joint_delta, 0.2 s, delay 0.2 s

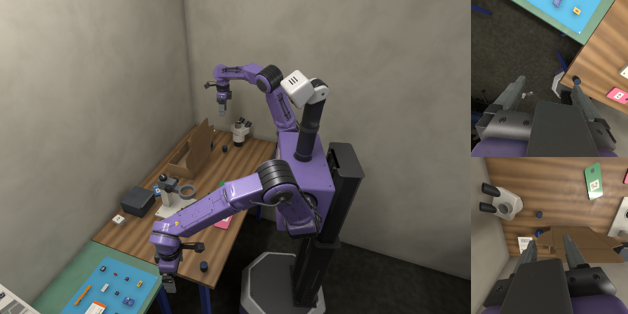R joints 161 -4 -47 100 43 -84 157, 400 -490 326, 1 2 -100, 7 100 2, 54. L joints 161 15 -12 105 4 -63 8, 470 380 227, 0 0 -100, 0 -100 0, 94. Torso joints 739. Base. Camera 262 822 1084, 4 -77 -63, -100 -6 2

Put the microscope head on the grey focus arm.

R378569328475598532501500 L500500500501500501500500 B500500500
